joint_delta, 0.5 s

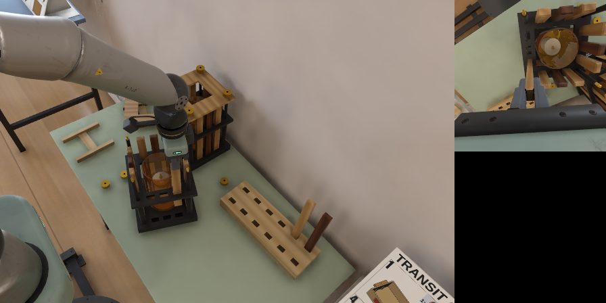R joints 8 18 12 119 -5 44 30, 463 17 296, -1 0 -100, 39 92 0, 11. Torso joints 592. Base. Camera 214 -436 985, 42 46 -78, 78 -62 6

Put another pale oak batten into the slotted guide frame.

R499578501526460399535489 B500500500
